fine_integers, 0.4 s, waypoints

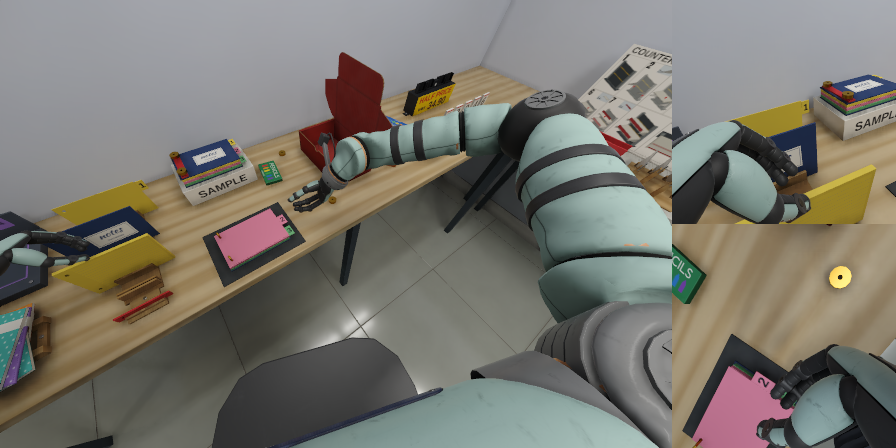R 520 -28 99, -3 96 -28, 12 -28 -95, 21, tips 12 22 105, 18 56 106, 4 56 105. L 452 389 145, 21 -57 -80, -93 -36 1, 19, tips 13 -24 104, 18 -55 106, 4 -55 105. Base. Camera 139 -19 544, 54 -17 -82, -25 -97 4
51994,-2766,9931,-18513,-1357,-587,2090,1214,2246,10507,1798,5585,10567,373,5606,10528,45199,38942,14458,22024,-15148,7369,1869,1265,-2372,10444,1781,-5498,10574,376,-5504,10536,0,0,0

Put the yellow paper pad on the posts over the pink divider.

52567,1326,12882,-14881,-4424,-3005,2335,1225,2097,10506,1799,5700,10568,373,5724,10528,45266,38936,14437,22027,-15140,7357,1882,1262,-2354,10446,1772,-5411,10566,379,-5510,10533,-3,0,-4
